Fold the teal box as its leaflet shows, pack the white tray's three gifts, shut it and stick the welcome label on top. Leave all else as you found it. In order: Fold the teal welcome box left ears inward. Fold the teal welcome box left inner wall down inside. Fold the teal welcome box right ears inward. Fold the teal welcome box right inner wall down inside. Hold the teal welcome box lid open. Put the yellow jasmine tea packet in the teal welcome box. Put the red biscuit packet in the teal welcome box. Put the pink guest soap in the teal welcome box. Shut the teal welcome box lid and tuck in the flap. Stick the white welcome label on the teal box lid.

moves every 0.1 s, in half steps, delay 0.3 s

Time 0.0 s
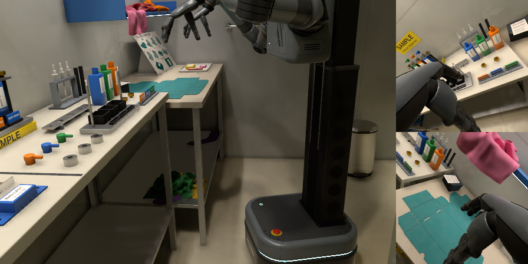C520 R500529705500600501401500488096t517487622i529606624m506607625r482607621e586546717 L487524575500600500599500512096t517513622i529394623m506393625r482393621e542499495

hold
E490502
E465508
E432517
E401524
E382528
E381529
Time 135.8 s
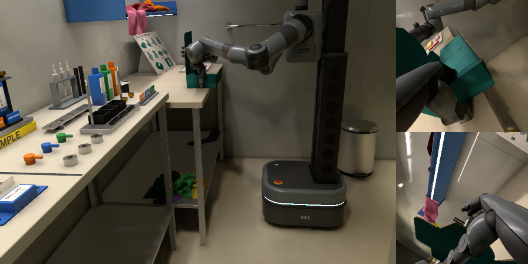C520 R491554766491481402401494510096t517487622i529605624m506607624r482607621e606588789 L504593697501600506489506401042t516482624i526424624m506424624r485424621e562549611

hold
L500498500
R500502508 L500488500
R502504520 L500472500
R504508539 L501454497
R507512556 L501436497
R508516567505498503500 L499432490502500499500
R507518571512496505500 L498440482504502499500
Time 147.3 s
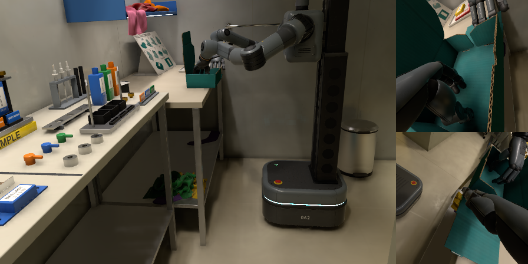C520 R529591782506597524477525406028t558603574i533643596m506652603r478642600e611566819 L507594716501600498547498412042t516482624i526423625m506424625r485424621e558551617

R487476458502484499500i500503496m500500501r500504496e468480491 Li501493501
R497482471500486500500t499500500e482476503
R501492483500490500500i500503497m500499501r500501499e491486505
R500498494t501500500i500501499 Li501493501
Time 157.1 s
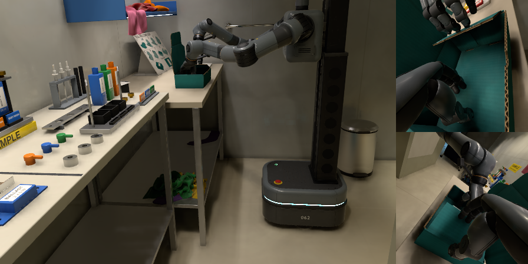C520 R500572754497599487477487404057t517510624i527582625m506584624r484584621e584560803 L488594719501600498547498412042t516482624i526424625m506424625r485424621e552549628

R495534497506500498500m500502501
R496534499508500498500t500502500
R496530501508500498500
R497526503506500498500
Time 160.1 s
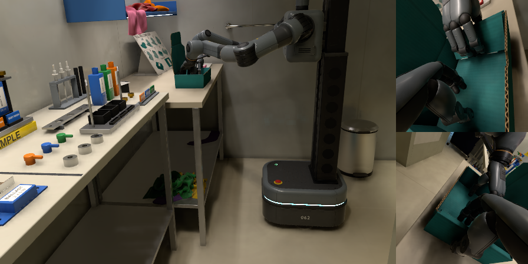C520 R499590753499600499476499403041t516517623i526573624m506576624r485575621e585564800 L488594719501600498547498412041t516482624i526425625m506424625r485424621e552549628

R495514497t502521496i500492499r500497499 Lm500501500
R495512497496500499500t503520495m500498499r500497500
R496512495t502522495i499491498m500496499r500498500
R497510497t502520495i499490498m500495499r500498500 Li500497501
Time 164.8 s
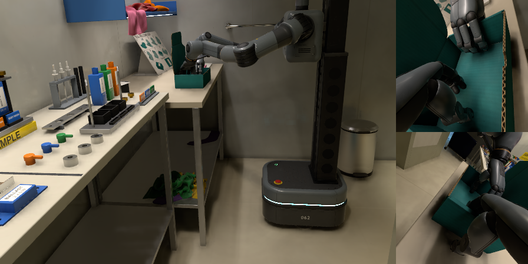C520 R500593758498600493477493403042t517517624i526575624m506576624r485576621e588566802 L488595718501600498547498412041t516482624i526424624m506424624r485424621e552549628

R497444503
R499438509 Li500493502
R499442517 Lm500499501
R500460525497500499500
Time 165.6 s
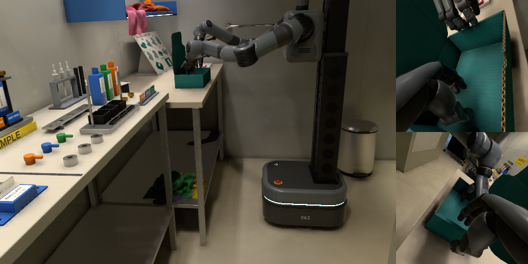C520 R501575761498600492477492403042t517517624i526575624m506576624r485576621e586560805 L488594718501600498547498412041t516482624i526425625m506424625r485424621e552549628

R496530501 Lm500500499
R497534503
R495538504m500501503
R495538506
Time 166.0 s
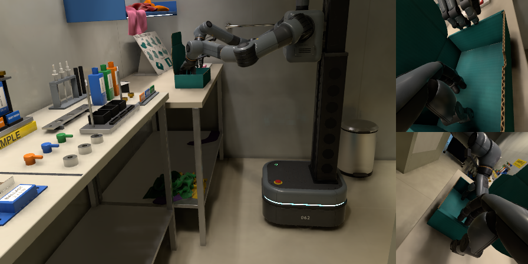C520 R501577763497600491477490403041t517517624i526575624m506575623r485576621e587560807 L488594718501600498547498412042t516482624i526424625m506423625r485424621e552549628

Rm500502505 Lm500500501
R495538506i500501501 Li500495501
Rm500503505 Li500496500
hold
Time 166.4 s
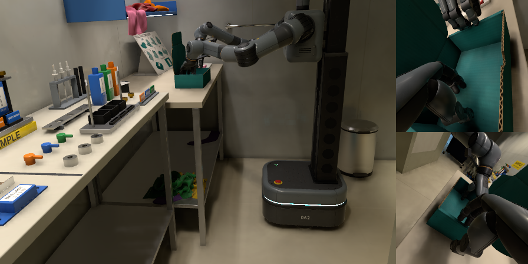C520 R501577763496599490478489403041t517517624i526575624m506574622r485576621e587561806 L488594718501600498548498412042t516482624i526422625m506424624r485424621e552549628

Rm500505506
Li500497501
R496532508t500495500i501505500m500512506r499506500 Li500497501
R495520506t500493500i501507500m500516505r499508500
R495504510501508489500m500517504
R493486517493518485500t500496500m500517503 Li500497501m500499500
R488466529484532482500i500501499m500502498
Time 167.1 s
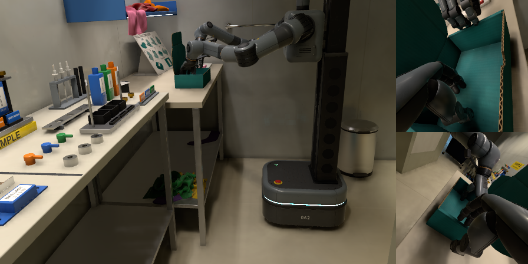C520 R501577763495599489478488403043t517517624i526577625m506575624r485577621e588561807 L488594718501600498548498412042t516482624i526423625m506424625r485424621e552549628

R490466543474546477500m500494497 Li500495501
R491474553466556473500m500492497
R489478554464558471500
R489480554463558470500
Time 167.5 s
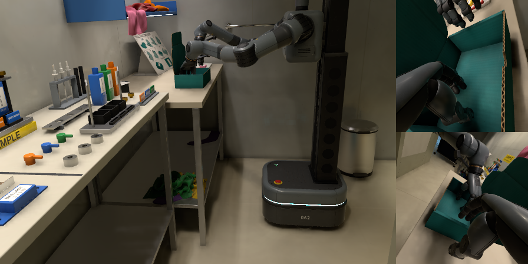C520 R501573767502599483464485408061t516510624i527583625m506592628r484583621e588560808 L488594718501600498547498412041t516482624i526425625m506425625r485424621e552549628

R491480553463558470500
R488482550466560471500
R478484543466560471500 Li500495501
R459488530464558471500
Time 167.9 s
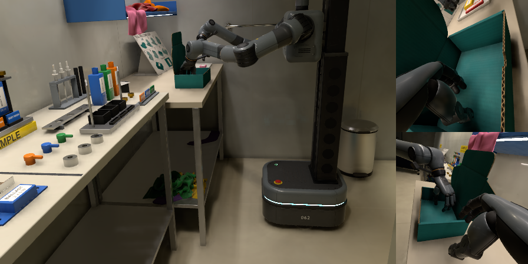C520 R500567777508589455425476438057t516510624i527583624m506584625r484583621e595563812 L488594718501600498547498412041t516482624i526425625m506424625r485424621e552549628

R438494515464558471500 Lr500500501
R418500505466554473500
R403504497472544477500 Li500494501
R400510489483530484500
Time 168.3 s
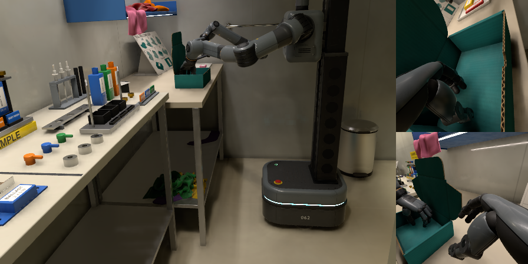C520 R495561785499572431403483483057t516510624i527583624m506584625r484583621e601567813 L488594718501600498547498412041t516482624i526425625m506424625r485424621e552549628

R407514477492514494500 Lr500500499
R428518464497506499500
R459520450
R489516451503500503500
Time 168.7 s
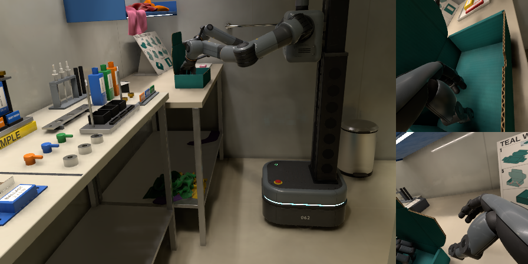C520 R476561784485558420402499517057t516510624i527583624m506584625r484583621e592565808 L488594718501600498547498412041t516482624i526425625m506424625r485424622e552549628

R512510465502500506500
R529506478502500508500
R538504486503500510500
R540504488500500508500 Li500494501
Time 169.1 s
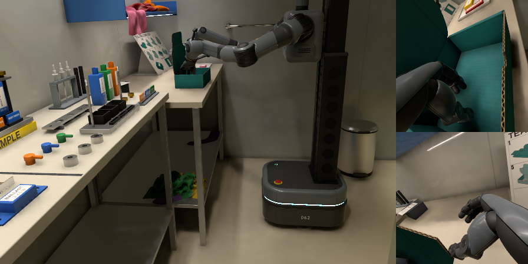C520 R467563775483558420402499520057t516510624i527583624m506584625r484583621e586564802 L488594718501600498547498412041t516482624i526425625m506424625r485424621e552549628

R539502484500500506500 Lr500498500
R533500479502500506500t501496500 Li500493501
R527498471t501494500
R518494463499500498500t502492500 Lr500497501
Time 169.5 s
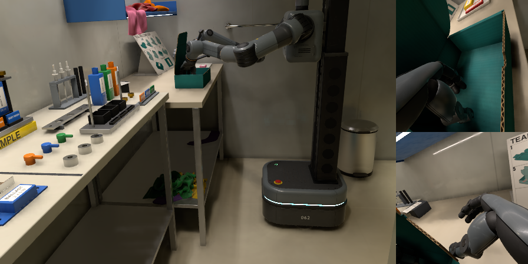C520 R475564771479557421402492520054t516513624i527583624m506584625r484583621e594571804 L488594718501600498547498412041t516482624i526425625m506424625r485425621e552549627

R508490458498498494500t502491500
R495492456498498492500 Lr500497500
R482492457497500490500t502494499
R479492465497500490500
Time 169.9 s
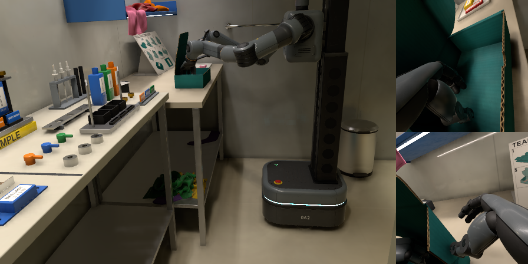C520 R481562766477557421403489520054t516513624i527583624m506584625r484583621e600575804 L488594718501600498547498412041t516482624i526425625m506424625r485425621e552549627

R480496477500500492500t501499500
R486500488t501501500 Lr500498500
R492502494499500498500t501502501 Lm500501500
Rt501503501
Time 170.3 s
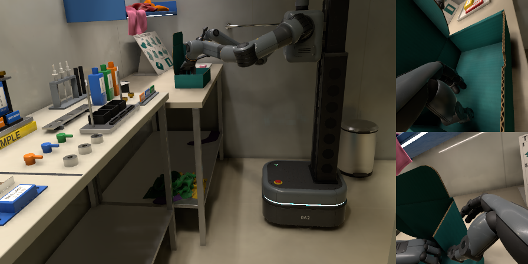C520 R480560757481557420402496520062t517506623i527583624m506584625r484583621e595574801 L488594718501600498547498412042t516482624i526424625m506424625r485424621e552549627

Rt501503501 Lr500499500
Rt501504500
Lt500501500i501491500m500499500r500498500
R495504510499500498500t501503500 Lt500502500i501490500m500498500r500497500
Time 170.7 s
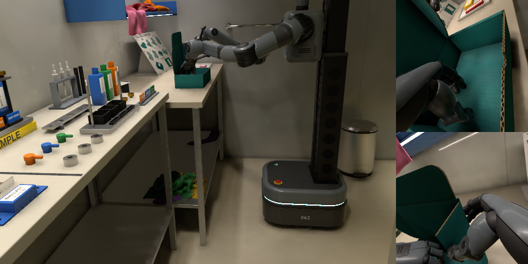C520 R479559755482558420402497520061t517506623i527583624m506584625r484583621e593573801 L488594718501600498547498412041t516482624i526424625m506424625r485423621e552549627

R496504520499500496500t501503500 Lm500497500
R494504535499500496500
R492504549t500503500 Li501490501
R495500558 L500522500m500497501
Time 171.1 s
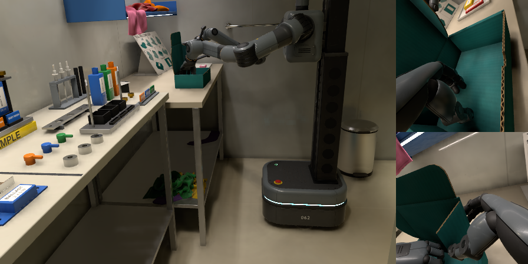C520 R479559756483558420402498520058t517509623i527583624m506584625r484583621e593573801 L488595718501600498547498412043t516483624i526424624m506424624r485422621e552549628

R502498560502498499500 L500516500
R529500554506494500500 L500498500
R562502539513488502500t499499500 L502472499r500500499
R593506517522482504500 L511440496497498499500i500495501r500501500
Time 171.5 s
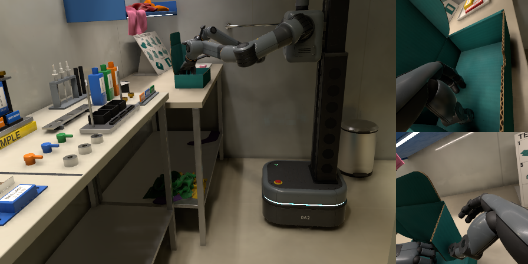C520 R479559765484558420402499519056t517511624i527583624m506584625r484583621e594571804 L488595718501600498547497412044t516484624i526423624m506423624r485421621e552549627

R613510494526478504500 L526416490i499505500m500501500
R614514475531474505500t500499500 L543416478502496499500i499508500
R600516465533470506500e560494530 L549422470506492498500r500501500e517468448
R568518443540464506500 L532434454514484491500i500504500
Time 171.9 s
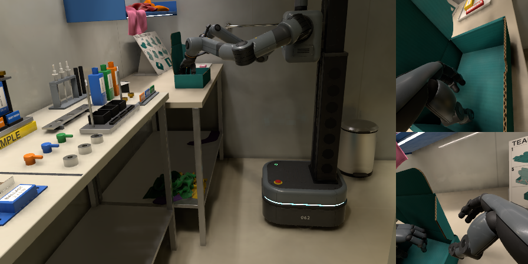C520 R491560774489565425401497512056t517511624i527583624m506584625r484583621e603571811 L489589718503600496548495412051t516484624i527413625m506420625r485421621e551546627

R534520416547458508500 L506446437524476484500
R503522396551454509500 L478458417535466477500
R484522390551454509500 L458466406543458470500
R467526393551456509500 L449470405549456468500
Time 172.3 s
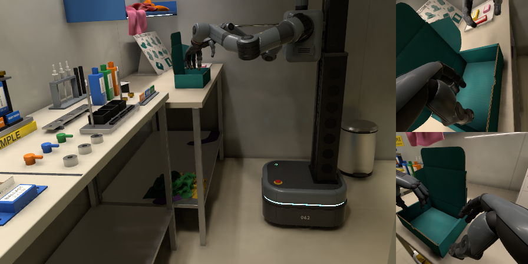C520 R512564767500582442401492489057t517510624i527583624m506584625r484583621e615570817 L497571712504600501554499416046t516484624i526421625m506421625r485422621e555540616

R449530403549458510500 L447472405549456468500
R440544422538466509500 L442480420547456469500
R442562441527474506500 L429488438545456469500
R451578463514486504500 L412500467541460470500
